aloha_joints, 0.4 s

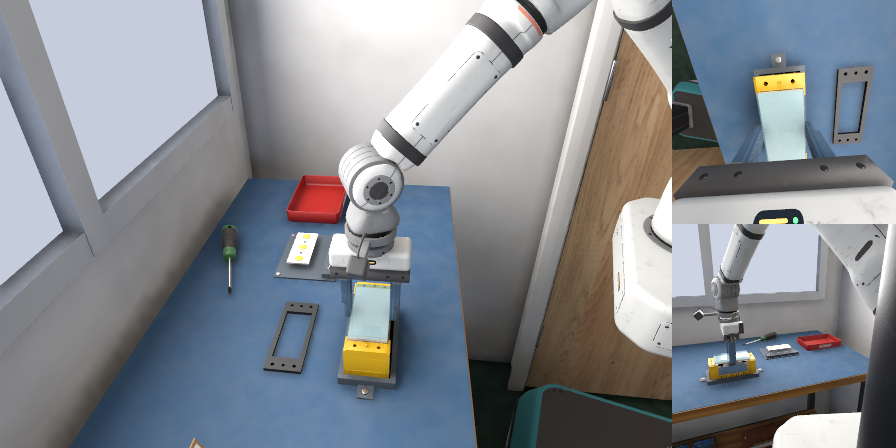R joints -38 41 95 0 44 -69, 514 349 874, -1 -1 -100, 96 29 -1, 57. Torso joints 493. Camera 318 852 1371, 38 -76 -54, -90 -43 -3
[-0.656, 0.719, 1.662, -0.002, 0.769, -1.202, 0.52, 0.493]

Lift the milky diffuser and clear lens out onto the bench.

[-0.603, 0.670, 1.700, -0.003, 0.779, -1.255, 0.48, 0.493]
